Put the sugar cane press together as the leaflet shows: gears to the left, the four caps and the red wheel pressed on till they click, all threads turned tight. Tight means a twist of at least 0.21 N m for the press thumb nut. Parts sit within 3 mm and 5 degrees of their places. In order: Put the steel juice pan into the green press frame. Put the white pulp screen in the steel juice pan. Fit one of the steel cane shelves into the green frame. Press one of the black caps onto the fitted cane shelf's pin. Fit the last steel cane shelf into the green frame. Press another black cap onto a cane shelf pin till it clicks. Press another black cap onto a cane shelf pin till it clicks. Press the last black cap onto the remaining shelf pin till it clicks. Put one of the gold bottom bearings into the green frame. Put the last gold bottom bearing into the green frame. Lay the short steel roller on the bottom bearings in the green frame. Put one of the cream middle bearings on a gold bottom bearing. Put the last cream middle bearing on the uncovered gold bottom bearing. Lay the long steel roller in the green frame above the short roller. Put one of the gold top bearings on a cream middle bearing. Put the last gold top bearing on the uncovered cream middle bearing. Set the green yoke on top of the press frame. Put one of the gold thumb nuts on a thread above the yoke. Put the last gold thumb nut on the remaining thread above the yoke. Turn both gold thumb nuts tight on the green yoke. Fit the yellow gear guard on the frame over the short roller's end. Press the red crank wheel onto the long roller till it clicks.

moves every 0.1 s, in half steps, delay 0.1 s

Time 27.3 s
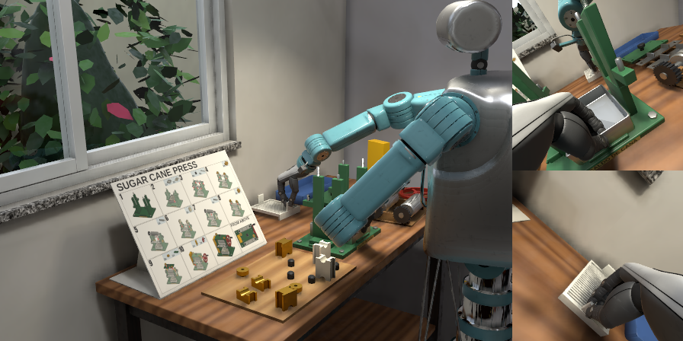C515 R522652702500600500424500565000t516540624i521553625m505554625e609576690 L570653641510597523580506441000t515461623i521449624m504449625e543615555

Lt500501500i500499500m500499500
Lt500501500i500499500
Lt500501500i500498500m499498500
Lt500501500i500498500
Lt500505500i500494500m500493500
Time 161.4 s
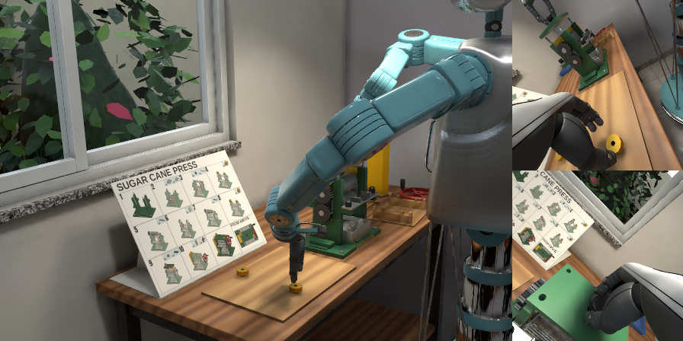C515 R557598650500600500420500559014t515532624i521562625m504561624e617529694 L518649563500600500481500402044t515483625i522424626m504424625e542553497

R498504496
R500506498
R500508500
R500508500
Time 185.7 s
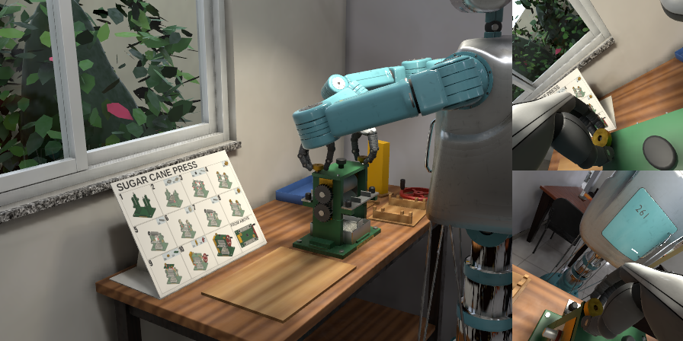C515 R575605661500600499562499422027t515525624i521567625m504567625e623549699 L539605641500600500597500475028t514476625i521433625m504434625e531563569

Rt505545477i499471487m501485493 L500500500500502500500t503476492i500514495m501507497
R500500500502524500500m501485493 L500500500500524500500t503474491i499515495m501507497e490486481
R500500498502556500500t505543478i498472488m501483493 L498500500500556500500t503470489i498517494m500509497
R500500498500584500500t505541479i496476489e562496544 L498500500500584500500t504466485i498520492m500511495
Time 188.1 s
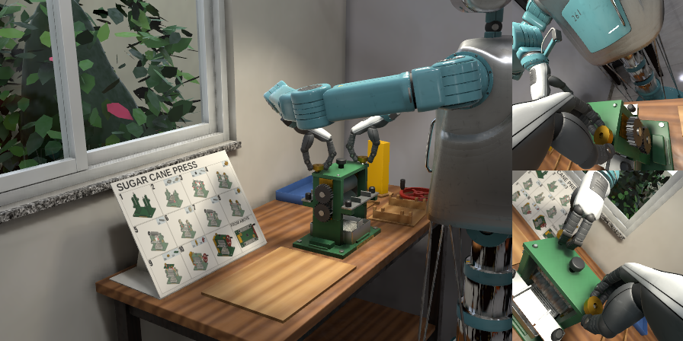C515 R575605661500600500408500538028t516526624i522569625m505570625e642558708 L539605641499600500403499474028t517475624i522431625m504432625e529553573

R502500502500390500500e560456528 L500500500502392500500i500499500e479492402
R502500502500396500500t500499500 L502498500504398498500t499502500m500499500
R498500504500408502500t500499500e511458509 L502498500504408498500m500499500
R496500504500416500500i499500501 L500500500502416498500i499499500
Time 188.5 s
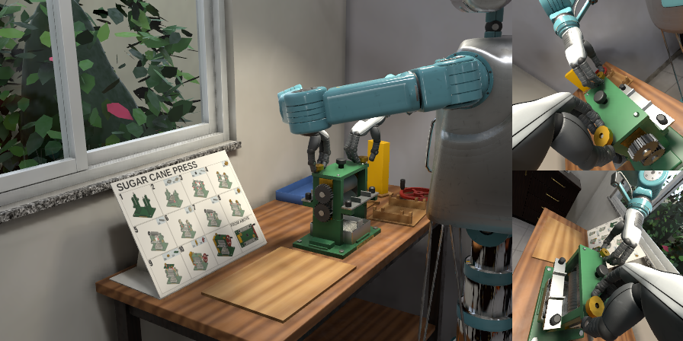C515 R576606661501600501407501463033t515523624i522571624m504572625e654549714 L539605641499600499448499414032t517477624i522430625m504430625e524552553

R496498504500418500500t500499501 L502500500502420498500t499501500m500499500e501504472
R498498502498418500500e473516489 L502498498500418498500e504526482
R500500500498416500500m500499500 L500500498500416500500i500499500
R500502500500406500500t500499500 L498500502502406500500
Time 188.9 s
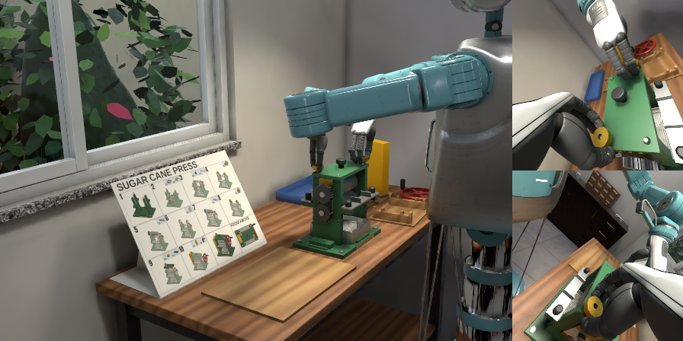C515 R575605661500600501445501416034t515522625i521571625m504572625e650546714 L539605641500600499507499400034t516478624i521429625m504428625e524552546

R500500500500398500500 L500498504502398500500
R500500500500394500500 L500498502502392500500t499500500
R500500500500392498500t500504500i500497500m500497500e408498449 L500500502500392502500t499499500i500502500m500502500
R500500500502400498500t500505500i500495500m500495500 L500500502500402502500t499497500i500504500m500504500
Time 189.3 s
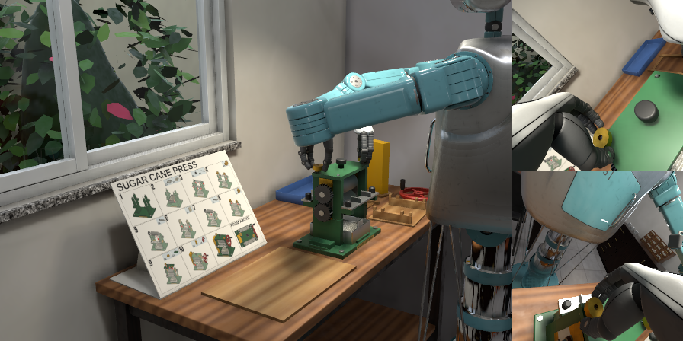C515 R575605661499600500517500402035t515522624i521571625m504571625e636551707 L539605641501600501574500432035t515478624i521428625m504428625e526558554

R500500500502418500500t500505500i500495500m500495500 L500500500498418502500t500497500e525516575
R500500500502452500500t500501500i500498500m500498500 L502502498498450500500t500502500i500504500m500504500
Rt501513497i500493498m500497499 Li500504500m500504500
Rt503531488i499481493m500492496 Lt501490499i500506499
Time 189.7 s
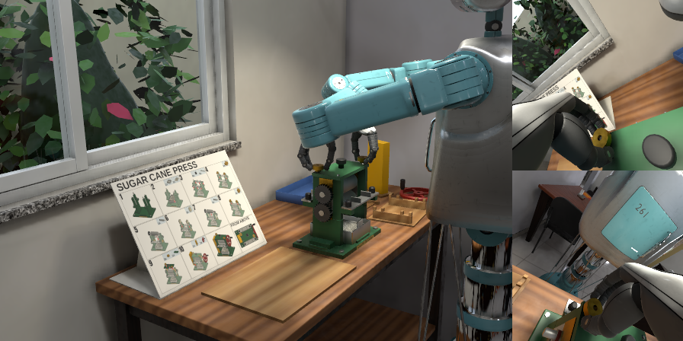C515 R575605661500600499562500421027t515525625i521567626m504567625e623550699 L539605641500600501597500475029t515478624i521433625m504433625e531562569

Rt505544478i499472488m500486494 Lt503472492i499515495m500507497
Rt505541479 L500500500t505458482i499525489m500512494
R500500500500504500500t505541480i499472488m501486495 L498500500500506500500t506456479i499528487m500514494
R500500498500532500500t505538482i499473489m501487495 L498498500500532500500t505456478i498529486m501515493
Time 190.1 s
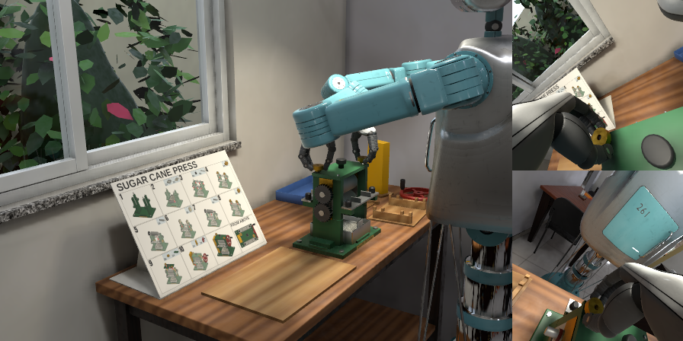C515 R575605662500600500562500421022t515529624i521566625m503566624e623550699 L540605641500600500597500474021t516472623i523437624m504436624e531562569

R500500498502566500500t504533486i499477491m501488495 L498498498498564502500t503458479i498527487m501516493
R500500498502590500500t503528490i498482494m501491497e570500549 L496500496500590500500t501463483i499525490m501514495e473474421
R500500498500604500500t503521493i494490496m501493498 L496500496500606500500t499468487i499520492m501511496
R498500500500608502500t502516496i497492498m501495499 L496500496500610500500t498474490i497515494m501508497
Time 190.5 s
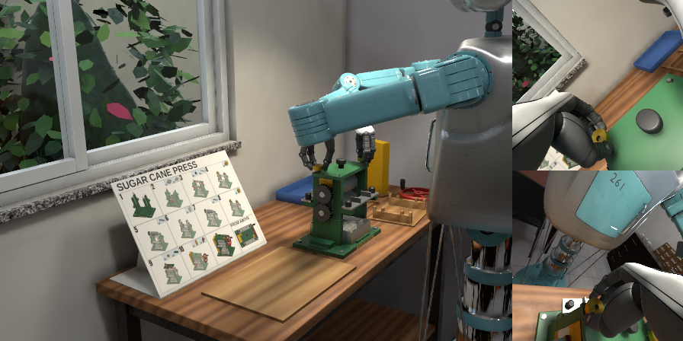C515 R575605661500600501514501401021t515529624i523564625m503566625e632551705 L540605641500600500571499430016t518471623i527442623m503436625e527559559

R496500502500606502500t502511497i498495499m501496499e581484538 L492500497500606500500t497482494i494504498m502507497e488466439
R496500502498596500500m501495498 L488500497500596500500t496490497i498502499m502506498e490458461
R496502504498586500500t500510497i499492498 L486500497502586500500t495495499i499500500m502505499
R498502504500582500500t500512496i499491497m500493497 L486500501502582500500t495496499i499500500m501505499
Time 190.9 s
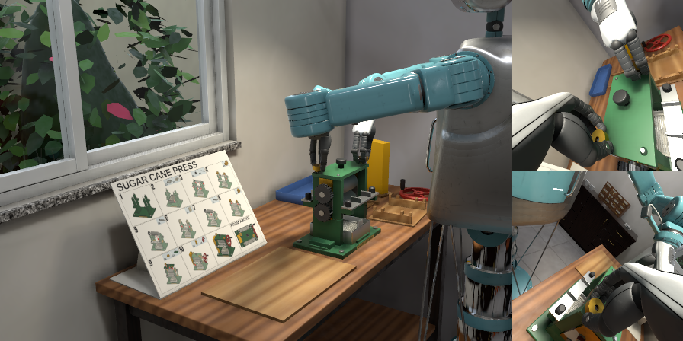C515 R575605661501600500437501422022t516529624i521565625m504567625e650547714 L541605641500600499496499400020t519471624i522439624m504433625e524551547

R498500504502580500500t500518495i499487496m500492497e528506507 L484500501500580500500t493494498i499501500m501508497
R498502504502580500500t501522492i499484494m500490496e522542500 L486500503502580500500t493488497i499505499m500509497
R497502506500586500500t502527490i499482493m501488495e511568491 L486500505502584500500t494482494i499510497m500511496
R497502506502598500500t502526490 L486500505502596500500t494478492i499512496m500512495
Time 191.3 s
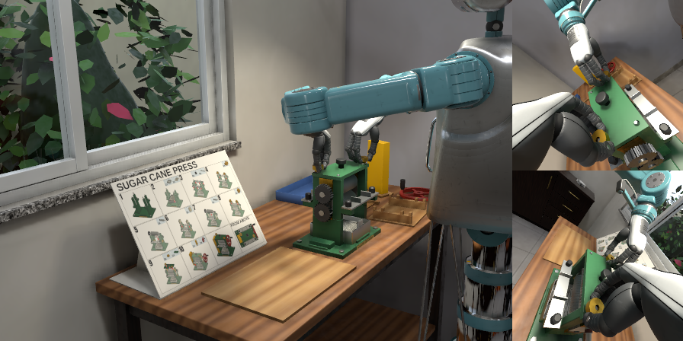C515 R575605660501600500407501464021t516530624i521565625m504567625e654550714 L541605640500600499447500415020t519471624i522439624m504434625e524551550

R497500508502608500500t502525491 L487500507502608502500t498479493m500509497
R499500508502614500500t502524491i499482494 L487500509502612502500t498481493i499510496m500508497
R499500508502608500500t501514496i500490497m500493498e417528458 L491498511502606500500t497490497i499506498m500505498
R501500508502596500500t500501500i500499500m500499500e420520456 L493498511502594500500t497501500i500502500m500501500
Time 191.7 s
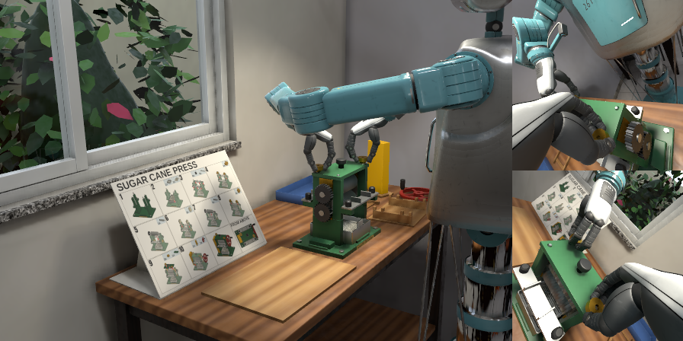C515 R575605660500600499408500540021t516530624i521565625m504567625e646561709 L540605640500600499403500478017t524468623i522438625m504434625e528554567

R503500508502556500500t499499500i500501500m500501500e448492477 L497498512502554502500t496503501i500501500m500499500
R503500506502490498500t499499500i499501500m500502500e501470512 L499498510500488502500t496504501i500501500m500499500
R503500506502434496500t499499500i499501500m500502500 L499500508500434502500t496503500i499500499m500498499
R502500504502404496500t499499500i499502500m500503500 L499502506500404500500t497502500i499501499m500497500e466506407
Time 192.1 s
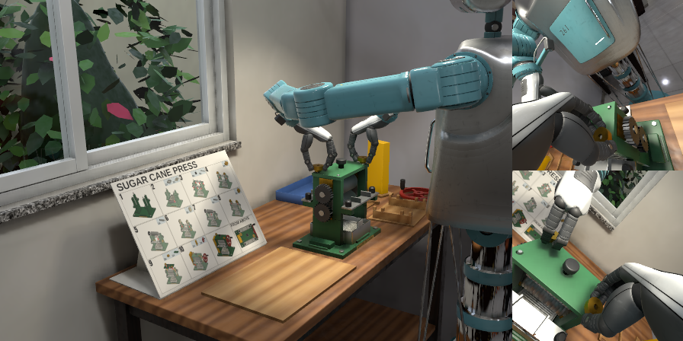C515 R575605661499600500418500557026t517527624i521568625m504569625e637560706 L539605641500600500400500496025t522473624i523434626m504432626e531553578

R502500504502406500500t499497499i500503499m500503500 L498500504502406500500t496504500i499496499m500496500
R500500504500434502500 L498498502502432498500t494505500i499495499
R500500502500456500500t499498500 L500500500502456498500t494505500i498495500
R500500502500464498500 L500500500502464498500t497502501i499497501
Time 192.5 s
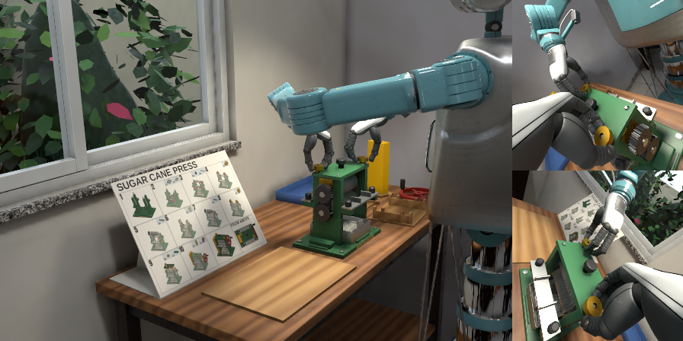C515 R575605661500600500400500503032t516524624i521571625m504572625e651555713 L539605641500600500419500442034t517478624i522430624m504429625e526554561

R500502502500466498500 L500500500500466500500i500499501
R500502500500466500500t500499500 L500500500500466500500t500499500
R500500502500464500500i500500501 L500500500500464500500e495488471
R500500502500448500500 L500500500500448500500
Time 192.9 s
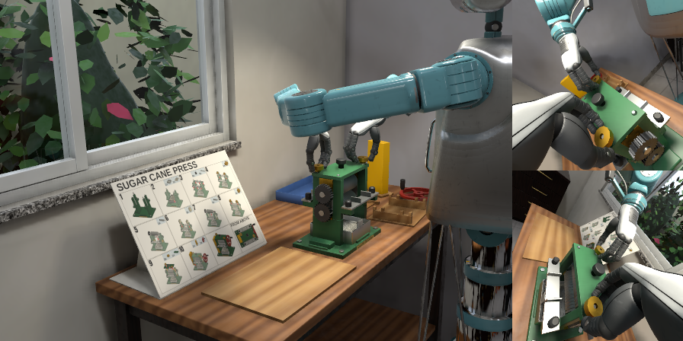C515 R575605661500600501403500477033t515523624i521571625m504572625e654552714 L539605641500600500436500423036t515479625i521428626m504428625e525553555

R500502500500428498500 L498500498500428500500
R500500500500418500500t500499500 L502502498500418500500e499502466
R498500500500414500500 L502500500500414500500e504522480
R498498500498410500500e463522487 L500500500502412500500
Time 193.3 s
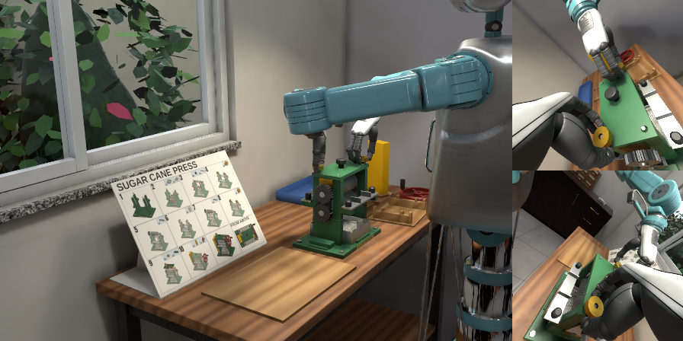C515 R575605661500600501428501431034t515522624i521571625m504572625e653549714 L539605641500600499484499401035t515479624i521428626m504428625e524551547

R500498500498404500500 L498498500502404500500
R502500498500398500500 L498498502502398500500
R500500498500394500500 L500498504502394500500
R500500500500390498500i500498500m500498500 L500500502500390500500t500499500i500502500m500501500
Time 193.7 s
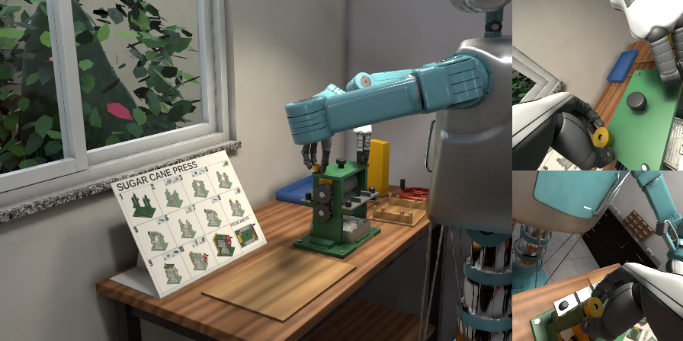C515 R575605661500600500491500400035t515522624i521571625m504572625e642553710 L539605641500600500553500415035t515479624i521428626m504428625e525556550

R500500500502398498500t500504500i500495500m500495500e414492450 L500500500500396500500t500495500i500506500m500505500e522522588
R500500500502410500500i500495500m500495500 L500500500498410502500
R500500500502440500500i500495500m500495500 L500500500498442502500t500496500i500506500m500505500
R500500500t500503501i500499500m500496500 L500502500498474502500t501494499i500504499m500502499
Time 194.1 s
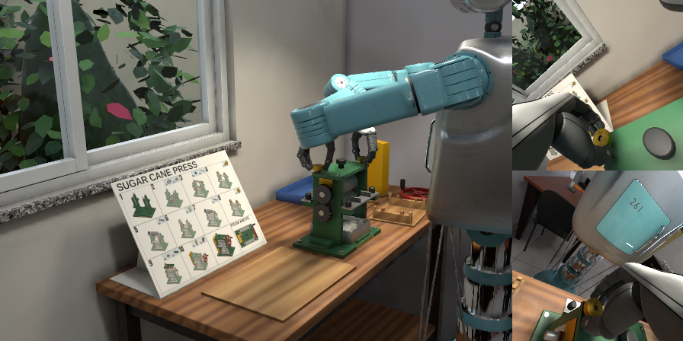C515 R575605661500600499558500418028t515525624i521567626m504568625e625553700 L539605641500600501595500469028t515476624i521433626m504433625e529562566

R500502500502494498500t501511497i500491497m500496498 Lt502478493i499514495m501506497
Rt503529490i499480493m501491496 L500502500498500500500t505461484i499524490m501512495
Rt505541481i499472488m501487494 L500500500t506457478i499528487m501513494
R502500500502502500500t504538483i499473489m501488495 Lt506456478i498529487m501514494
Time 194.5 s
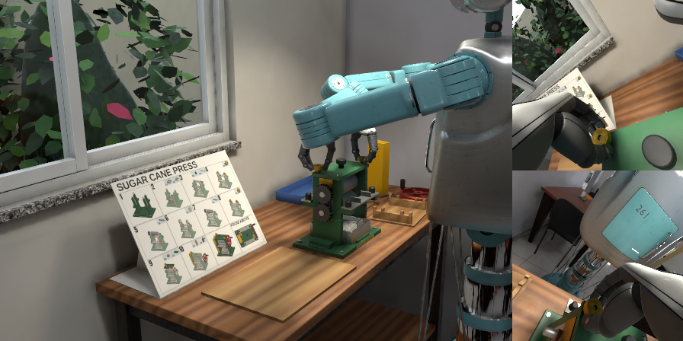C515 R575605661500600500562500422023t516527624i521566625m504565625e623552698 L539605641500600500597500475022t515473624i522436625m504435624e531563569

R502500500502524500500i499472489m500487495 L498500500500524500500t506458480i498528488
R502500500500556500500t504536484i497475490m500488495e541500532 L498500500500558500500t505461482i501527489m500512495
R500500500500584502500t505530489i494484494m501490497 L498500500500584500500t505466486i499522492m500510497
R498500500500602502500t505523492i495488496m501493498 L498500500500602500500t504473490i496515495m500508498e476470415
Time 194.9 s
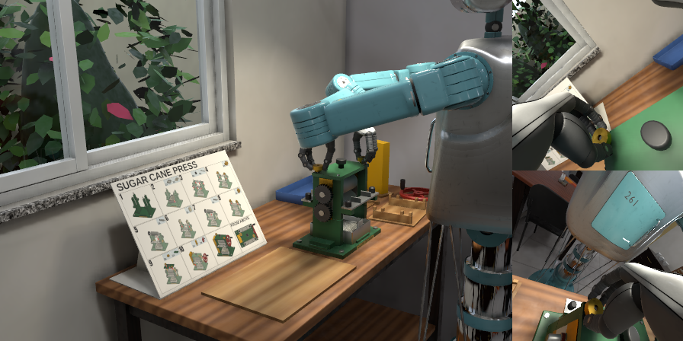C515 R575605661500600501538501408020t513528624i525562625m503565625e627553701 L540605641500600500586500449021t515472624i524438625m503435624e529561564

R498500500500608500500t505516495i496492497m501495498 L496500500500608500500t503479494i497510497m501505499
R498502502498606500500t504511497i497494498m501496499 L496502500500608500500t502485496i497508498m501504499
R498500502500600502500t503507498i498495498m501497499e573484531 L496502500500602498500t499490497i499505498m501502499e490462457
R500500504500592502500t501505499i498495499m501497499 L496502500500594498500t497493499i499504499
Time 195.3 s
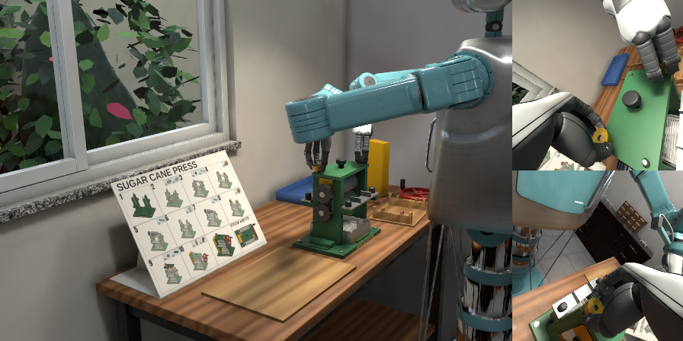C515 R575605661501600501462501407022t516528624i522565625m504566625e644553711 L540605641500600499526499403022t518473624i521436625m504435625e525556549

R500502504500586502500t500509498i499492498m501494498 L494500499502586500500t497492498
R500502504500584500500t501517495i499487496m501492497e533500509 L494500501502584500500t497486496i499509497m501504498
R500502504500586500500t502526491i499481493m501489496 L494500501502586500500t498477493i499515495m501507498
R500502504502588500500t502525491 L494500503502590500500t498474491i499518494m500509497
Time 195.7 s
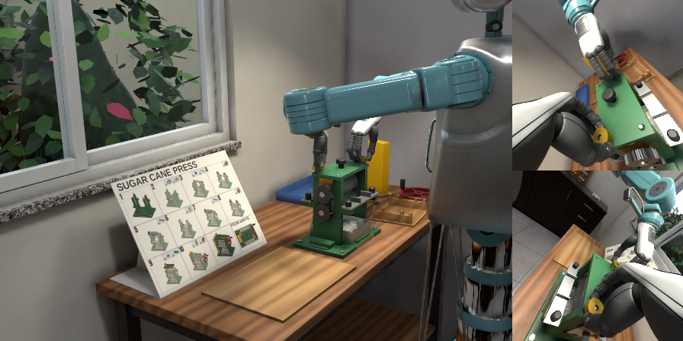C515 R575605661500600500414500449022t516529624i521565625m504567626e654550714 L540605640500600499462499407023t518473624i521435625m504435625e524551548

R499502506502594500500t502523492 L494500503500594500500t499472489i499519493m500510497
R499500506502602500500t501522492i499482494 L495500506500600500500t498474490
R499500506502608500500t501520493i499483495 L495500506500606500500t497476491i499518494m501509497
R499500506502608500500t500513496i499489497m500493498e419534460 L495500506500606500500t497484495i499512496m501506498e532488607
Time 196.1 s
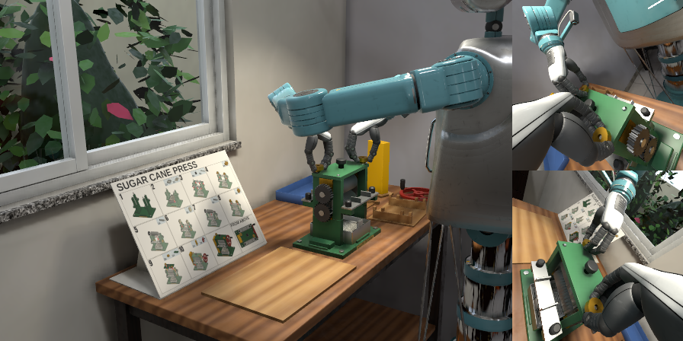C515 R575605660500600500401500517021t517529624i522565625m504567626e651556712 L540605640500600500411500455021t519471624i521435625m504435625e526554561

R501500506502598500500t500503499i499498499m500498499 L497500506500596500500t499496499i500503499m500501499
R503500506502568498500t500499500i499501500m500501500 L499498506502568500500t500501500i500499500m500499500
R503500506502504498500i499501500m500502500 L499500506500504500500t499502500i500499500m500499500
R504500504502444498500t499499500i500501500m500502500 L500500504500444502500t499502500i500499500m500498500
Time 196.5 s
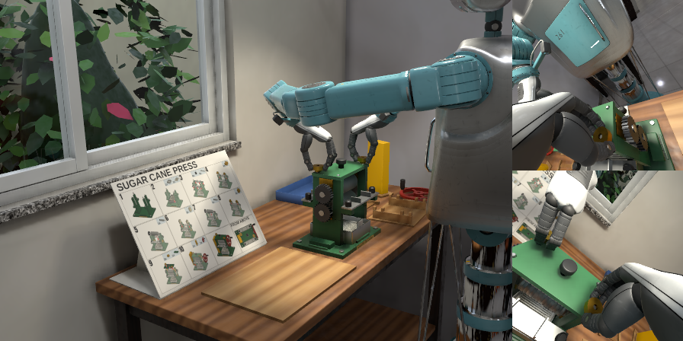C515 R575605661500600499426500567025t517527624i522567626m504568626e636563704 L539605641501600500400500510025t520473624i521432626m504433625e532552579

R504500504502408498500t499498500i500502500m500503500e572464545 L500500502500408502500t499502500i500499500m500498500e464506408
R500502502502394498500t499496500i500504500m500504500 L500500502500394500500t499504500i499497500m500496500
R500502502502390500500t498495500i499504499 L500498500502390498500t497505500m500496500
R502500502500394500500t499497500e544448522 L500498500502394498500t497503500e482488408
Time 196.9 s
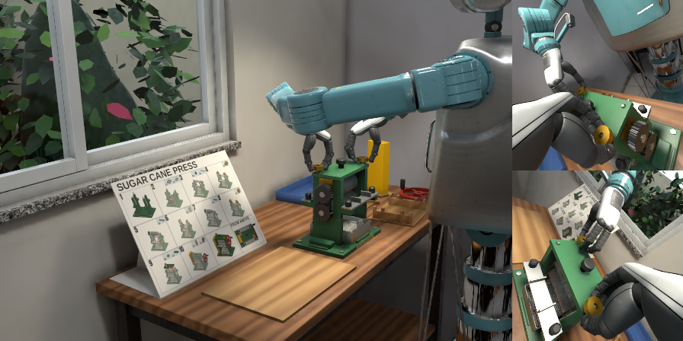C515 R575606661501600500400501507032t517524624i522571626m504572626e649557711 L539605641499600499416498445031t518476624i521429626m504430625e527554564

R500498504500402500500i500501499m500500499 L502498500502402498500
R497498506500410500500t499500500i500499500 L502498500502410498500
R498500504498414500500 L502502498502416498500e499508462
R496500502498416500500 L502500500502416500500e504526478
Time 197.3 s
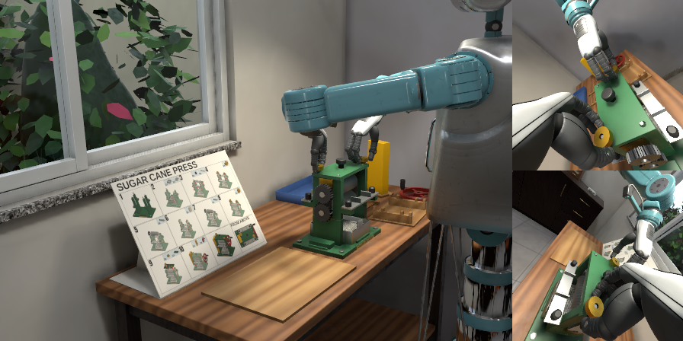C515 R575605661501600501420501440035t515522624i521572625m504572625e654548714 L539605641500600499472499404035t516478624i521428626m504428625e524550549

R498500500500414500500e461520486 L500500500502414500500
R500500500500406500500 L498498502502406500500
R500500500500398500500 L500498502500398500500
R498500500500394500500 L500500502500394500500
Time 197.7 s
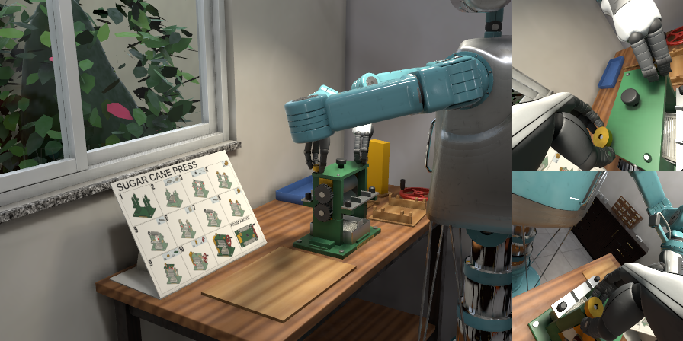C515 R575605661500600501474501403035t515522624i521572625m504572625e646551712 L539605641500600500538499407035t516478624i521428626m504428625e525555547

R500500500500392498500t500501500i500499500m500499500 L500500502500392502500t500498500i500503500m500502500
R500500500500398498500t500504500i500496500m500496500e416492450 L500500500500398502500t500495500i500506500m500505500e522522586
R500500500502412500500 L500500500500412502500i500506500
R500500500502444500500t500504500i500496500m500496500 L500500500498444502500t499499500i501505499m500505500
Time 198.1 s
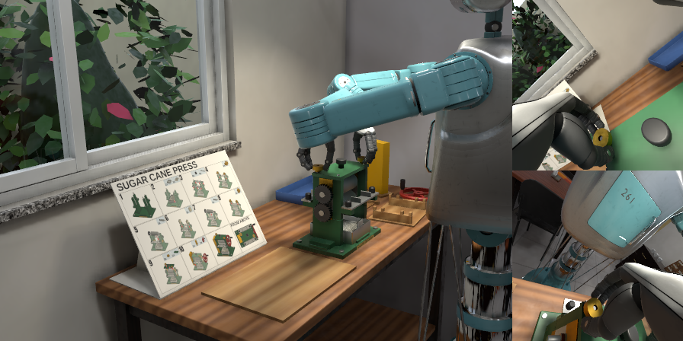C515 R575605661500600499548499412030t515524624i521569625m504570625e628552702 L539605641500600501591500459030t515476624i521432626m504431625e528561563

Rt500504500i500496500m500496500 L502500500498478500500t501492498i500506498m500502499
Rt500504499i500498499m500499500 Lt503475492i500516494m500506497
Rt502522493i499486496m500494498 Lt505460483i499525490m501511495
Rt504538483i499476490m500489495 Lt504465486i499522491m500509496
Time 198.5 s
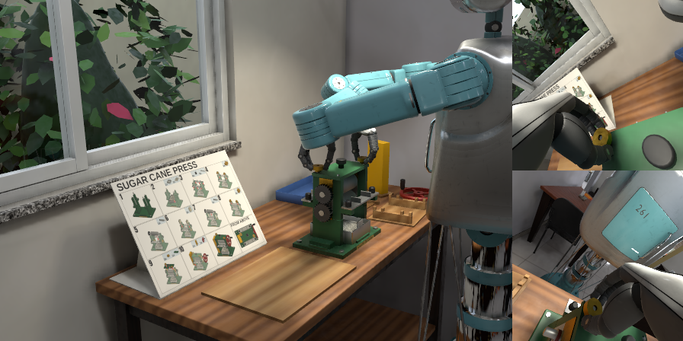C515 R575605661500600500562500421026t515526624i521567625m504567625e623552699 L539605641500600500597500475023t514474624i522435625m504435624e531563569

R500502500502512500500t506544477i499471487m500486494 L498500502500512500500t505465486i498523491m500509497
R500502500500528500500 L498502502500528500500t506463484i497525490m500510496
R500502500500548500500t506543478i499470487m501485495 L498504500500550500500
R500502498500566500500t505540480i498472488m501486495e551500535 L498504502500568500500t507464485i496522491m501508497e479480440
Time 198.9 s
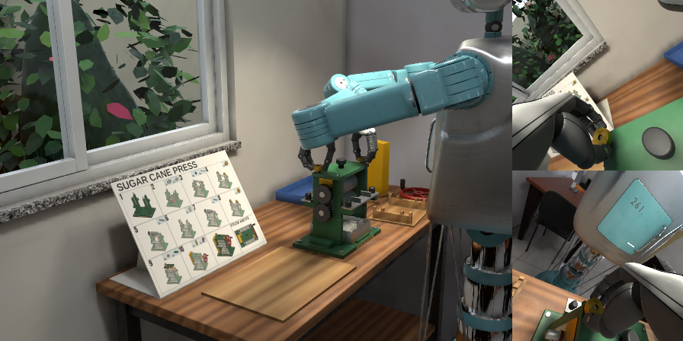C515 R575606662500600500550500413021t515529623i522565624m503565624e625552700 L539605641500600500592500462021t512473624i525437625m504436624e530562567

R500502498500584500500t504536483i499475490m501488495 L498504502500586500500t508471489i495517493m501506498
R500504500500598500500t503532487i498480493m501490497 L498504502500600500500t508477493i495513495m500504499
R498502500500604500500t504526491i496486495m502493497e585494542 L498504500500604500500t506481495i498511497m500501500
R498502502500602502500t504520494i497489497m502494498 L498504500500602498500t504484496i498510497
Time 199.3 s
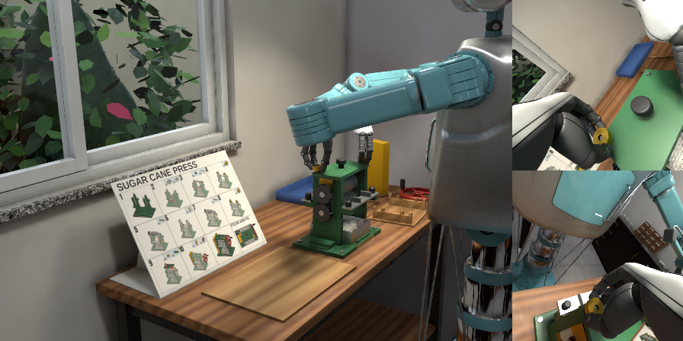C515 R575606661501600501488501401021t514529624i523564625m503566625e638553708 L539605641499600500550500413022t516474624i521436625m504437624e526558553

R498504502500596502500t503515496i498492498m501496499 L498504500500598498500t501486496i500509497m501500500e490462473
R498504504498590502500t502513497i498493498 L498504502500590498500i500511497
R500504504500586500500t501514496i498492497m501495498 L498504502500586498500t500481494i500514495m500502499
R500504504500584500500t501516496i499490497m501494498e524508504 L498502502502586498500t501471489i499521492m500506497
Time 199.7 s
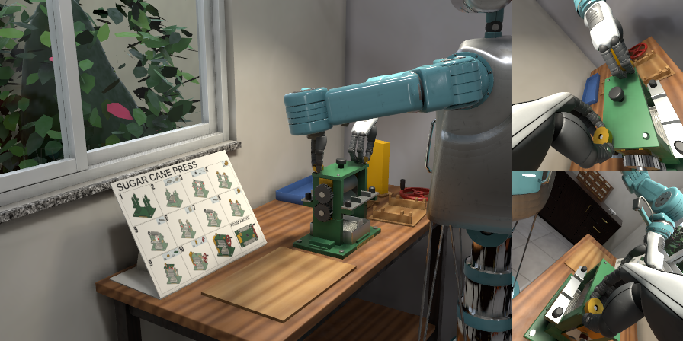C515 R575605661500600500427500432023t516528624i521565625m504567625e652549714 L539605641500600499483499401023t517474624i521435625m504436624e524551547

R500504504500584500500t501521493i499486495m501491496 L498502502502586500500t502463484i498527489m500510496
R500504504502592500500t502528489i499481493m501488495 L498502502500592500500t503461482i498528488
R499504506502600500500t502529488i499479493 L498502504500600500500t502461482i500529487m501510496
R499502506502606500500t503530488i499479492m500487495 L498502504500604500500t501463484i501527489m501509497
